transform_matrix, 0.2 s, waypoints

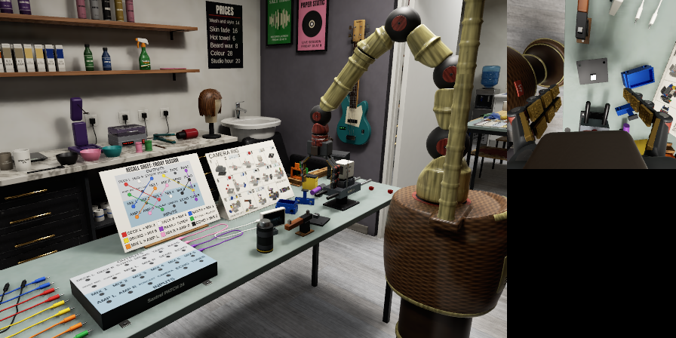R 479 57 161, 0 -1 -100, 100 5 -1, 121. Base. Camera -240 1340 629, 61 -74 -27, -77 -64 -1
matrix: -0.054 0.999 -0.005 0.479 0.999 0.053 -0.007 0.057 -0.007 -0.005 -1.000 0.161; gripper: 0.121
base: 0.000 0.000 0.000

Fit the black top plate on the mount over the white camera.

matrix: -0.081 0.997 -0.002 0.479 0.997 0.081 0.003 0.076 0.003 -0.001 -1.000 0.114
